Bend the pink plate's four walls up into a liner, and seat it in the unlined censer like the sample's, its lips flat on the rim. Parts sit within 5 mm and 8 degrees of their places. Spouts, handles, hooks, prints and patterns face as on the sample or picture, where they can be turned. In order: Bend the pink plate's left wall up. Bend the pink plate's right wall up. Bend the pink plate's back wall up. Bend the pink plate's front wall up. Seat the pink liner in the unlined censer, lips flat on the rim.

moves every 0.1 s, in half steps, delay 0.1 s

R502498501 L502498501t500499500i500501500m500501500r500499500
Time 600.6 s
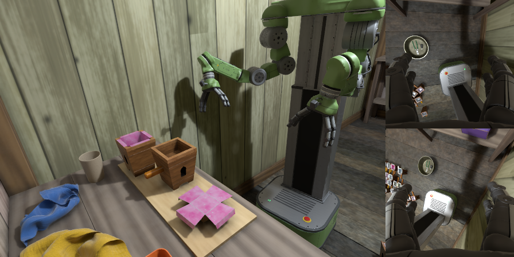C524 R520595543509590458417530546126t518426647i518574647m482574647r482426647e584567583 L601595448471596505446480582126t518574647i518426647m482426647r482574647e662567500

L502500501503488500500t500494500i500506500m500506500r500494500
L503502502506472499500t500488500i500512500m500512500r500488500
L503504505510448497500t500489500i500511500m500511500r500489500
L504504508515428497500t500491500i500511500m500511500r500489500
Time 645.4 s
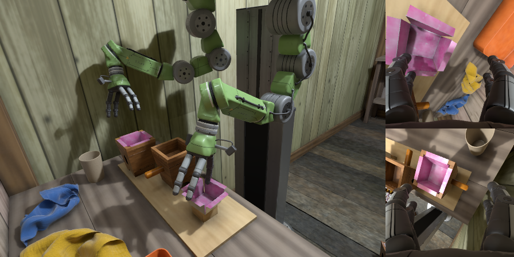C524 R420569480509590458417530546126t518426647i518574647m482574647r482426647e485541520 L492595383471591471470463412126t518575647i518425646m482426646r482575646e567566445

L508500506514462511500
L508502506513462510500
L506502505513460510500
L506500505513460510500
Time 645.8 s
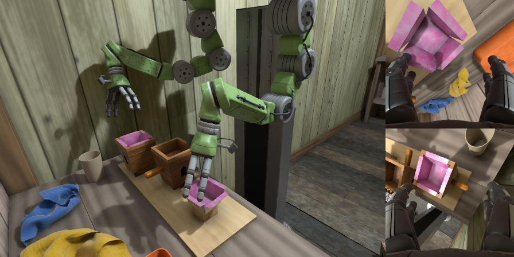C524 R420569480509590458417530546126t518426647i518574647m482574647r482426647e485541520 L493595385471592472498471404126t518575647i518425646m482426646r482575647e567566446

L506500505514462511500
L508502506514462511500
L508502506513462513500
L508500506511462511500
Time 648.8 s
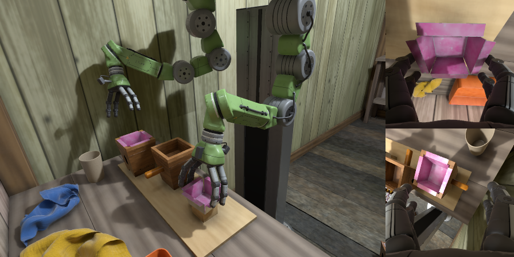C524 R420569480509590458417530546126t518426647i518574647m482574647r482426647e485541520 L496603387472593475568500427117t519568647i518435647m482436647r482564647e570570448

L499438507500502500500m500501500r500499500
L496418512500504500500t500498500m500501500r500499500
L492408519500506500500r500499500
L484410530500506500500
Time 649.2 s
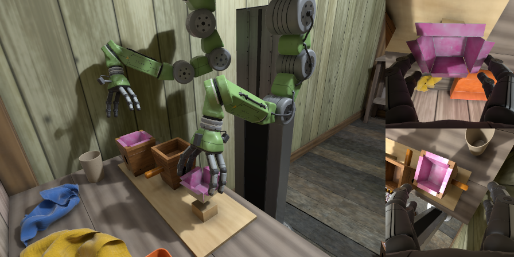C524 R420569480509590458417530546126t518426647i518574647m482574647r482426647e485541520 L495592389472593475567500426115t519566647i518436647m482437647r482563647e568568446

L477420546500506500500
L470438561
L465456571502504501500
Re500502500 L459476582502506501500e487478513
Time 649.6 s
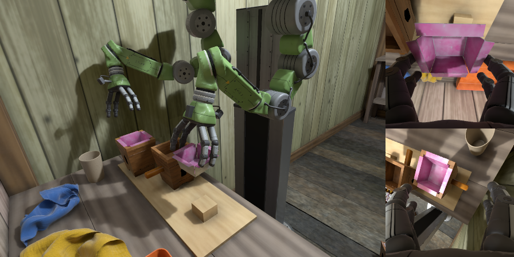C524 R420569480509590458417530546126t518426647i518574647m482574647r482426647e485541520 L490575398471592475565500424114t519565647i518436647m482437647r482562647e563562445

L455490587500506500500
L454500588500506500500
L455504587
L461504579502504501500
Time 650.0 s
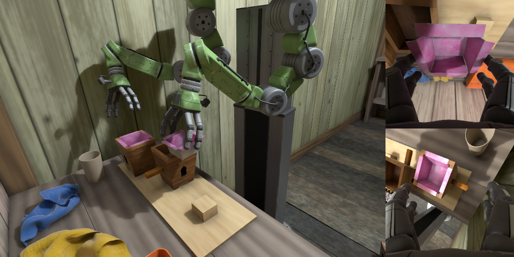C524 R420569480510590458417530546126t518426647i518574647m482574647r482426647e485541520 L481573415470593476562500421114t519565647i518436647m482437647r482562647e560559448

L466506570502504501500
L476506550502504501500
L485506532
L496502515
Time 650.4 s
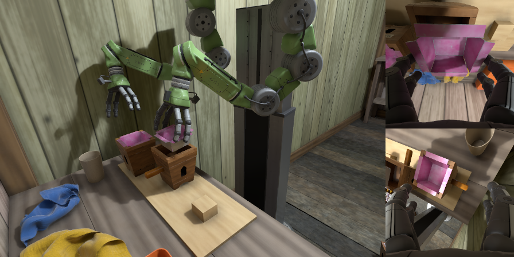C524 R420569480509590458417530546126t518426647i518574647m482574647r482426647e485541520 L473574429470593477560500420114t519565647i518436647m482437647r482562647e556559450

hold
hold
L503498500500502500500
hold
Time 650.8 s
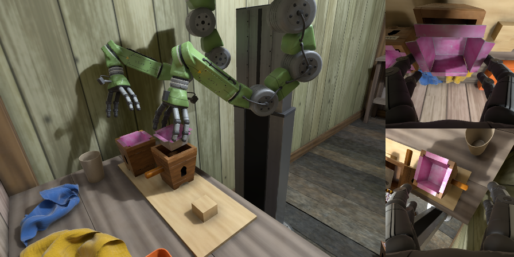C524 R420569480509590458417530546126t518426647i518574647m482574647r482426647e485541520 L472574431469593478560500420114t519565647i518436647m482437647r482562647e555559451

hold
L502514501496500505500
L503530502493500509500
L503542505491500511500
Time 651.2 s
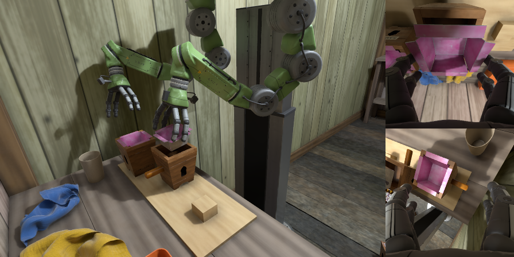C524 R420569480509590458417530546126t518426647i518574647m482574647r482426647e485541520 L472575431468592477559500419114t519565647i518436647m482437647r482562647e556560451

L502542504493500509500
L503538502
L503528500
L503518500
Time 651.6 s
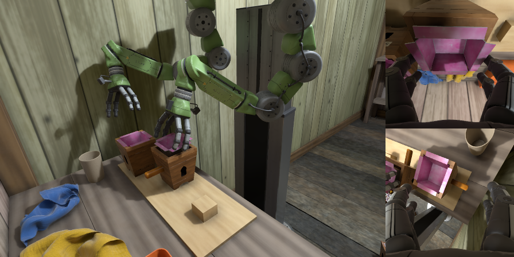C524 R420569480509590458417530546126t518426647i518574647m482574647r482426647e485541520 L472584432463589473559500419114t519565647i518436647m482437647r482562647e562566452

L503510500
hold
L503502500
hold
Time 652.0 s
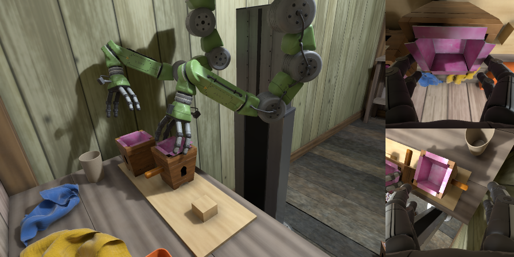C524 R420569480510590458417530546126t518426647i518574647m482574647r482426647e485541520 L472587432463589473559500419115t519565647i518435647m482437647r482562647e563567452

hold
L503502500
L503504500i500501500
L503506500t500501500i500499500m500499500r500501500
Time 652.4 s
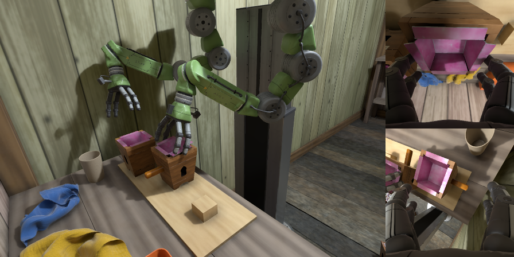C524 R420569480509590458417530546126t518426647i518574647m482574647r482426647e485541520 L472587432463589473559500419116t519566647i518434646m482437647r482562647e563567452

L503506500t500501500m500498500r500502500
Lt500502500i500499500m500497500r500503500
L502502501t500503500i500498500m500497500r500503500
Lt500505500i500495501m500494500r500506500
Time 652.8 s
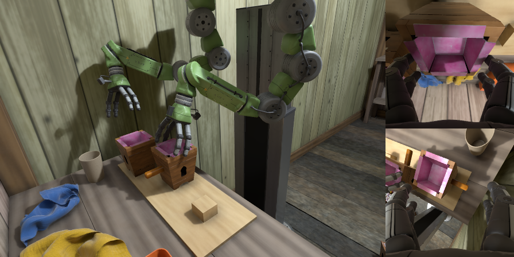C524 R420569480509590458417530546126t518426647i518574647m482574647r482426647e485541520 L472588432463589473559500419120t519567646i518432646m482435647r482564647e564567452

Lt500506500i500494501m500492500r500508500
L503490500
L504480501
L508462503
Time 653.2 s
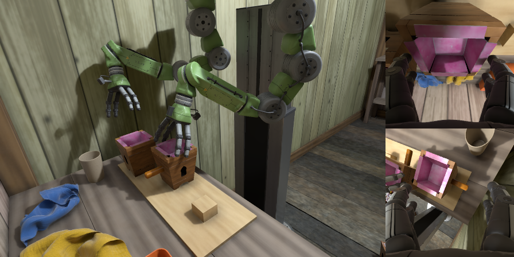C524 R420569480509590458417530546126t518426647i518574647m482574647r482426647e485541520 L472588432463589473559500419126t519574646i518425647m482427647r482573647e563567452

L512446507
L519432512t500499500
L525426517498500499500
L523438516
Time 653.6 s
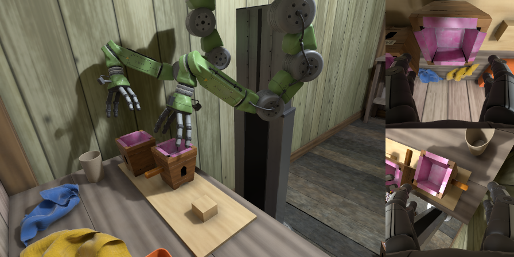C524 R420569480510590458417530546126t518426647i518574647m482574647r482426647e485541520 L474578433463589473559500419126t519574646i518425647m482426647r482574647e562564452

L517456511
L509478505500500500500
L504492501
hold
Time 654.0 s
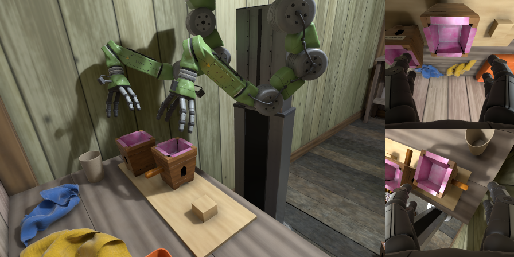C524 R420569480509590458417530546126t518426647i518574647m482574647r482426647e485541520 L477568436463589472559499419126t519574646i518425647m482426647r482574647e561560453

hold
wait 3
L504498501
hold
hold
